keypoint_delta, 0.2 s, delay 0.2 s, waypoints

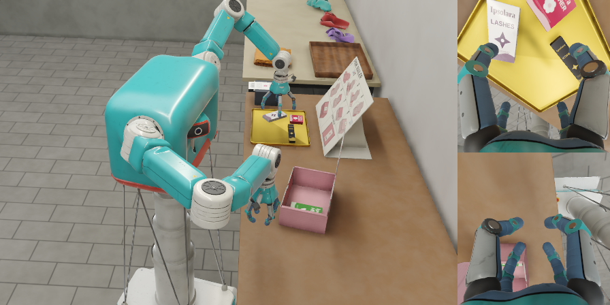R 124 1024 1165, 1 100 -1, -46 1 89, 44, tips 0 -29 124, 29 0 123, 0 29 123, -29 0 124. L 239 1073 1930, 1 100 -1, 100 -1 -1, 120, tips 0 67 123, 66 0 123, 0 -67 123, -67 0 123. Base. Camera 1174, 1 56 83, 100 -2 0

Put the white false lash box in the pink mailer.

R500500500500500500500500500i501500500m500501500r500500500 L490522573503499472501501530t500500500i501500500m500499499r500500500 B499500499
